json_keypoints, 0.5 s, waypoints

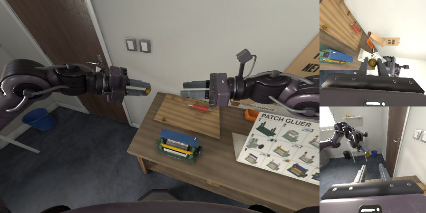R 424 -88 1230, 31 91 -26, 95 -33 0, 38. L 446 51 1214, 30 -88 -37, 0 -39 92, 26. Base. Camera 135 0 1451, 69 0 -72, 0 -100 0
{"right": {"points": [385.9, -197.8, 1262.2, 396.4, -79.0, 1230.4, 451.0, -97.8, 1230.5]}, "left": {"points": [410.3, 156.5, 1258.7, 445.8, 42.0, 1235.4, 445.8, 59.9, 1192.9]}, "base": [0.0, 0.0, 0.000]}

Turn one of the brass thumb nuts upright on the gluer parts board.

{"right": {"points": [396.4, -164.6, 1243.4, 408.1, -41.9, 1237.9, 462.7, -60.7, 1238.1]}, "left": {"points": [414.1, 138.1, 1245.4, 452.6, 24.1, 1247.6, 452.2, 25.3, 1227.7]}, "base": [0.0, 0.1, 0.000]}
